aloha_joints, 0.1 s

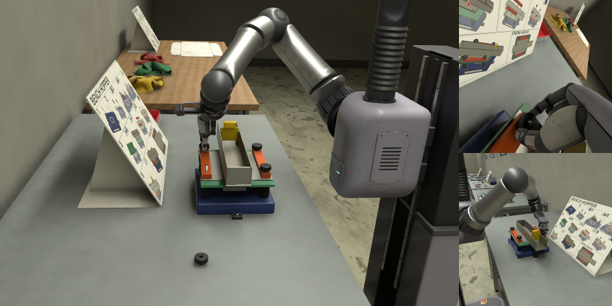R joints 143 33 45 118 -74 -96 148, 415 -167 109, 0 0 -100, 8 -100 0, 11, tips 15 23 104, 13 57 105, 6 37 53, -8 36 47. Torso joints 635. Base. Camera 476 885 522, -11 -92 -38, -99 10 4
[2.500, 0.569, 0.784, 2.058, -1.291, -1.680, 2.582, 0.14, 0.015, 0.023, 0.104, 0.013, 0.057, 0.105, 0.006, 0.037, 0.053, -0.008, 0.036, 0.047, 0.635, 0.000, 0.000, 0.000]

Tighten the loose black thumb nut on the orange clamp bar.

[2.576, 0.701, 0.784, 2.221, -1.505, -1.562, 2.252, 0.19, 0.014, 0.020, 0.104, 0.014, 0.060, 0.105, 0.006, 0.037, 0.053, -0.008, 0.036, 0.047, 0.634, 0.000, 0.000, 0.000]
